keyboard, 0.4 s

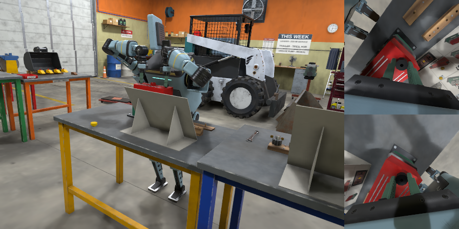R -207 232 1658, 0 100 0, -19 0 98, 30. L -27 231 1540, -1 100 0, -3 0 -100, 31. Base. Camera 1269, 2 27 96, 100 -6 0

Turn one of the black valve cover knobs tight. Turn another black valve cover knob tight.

R> z12 L> s1 z11
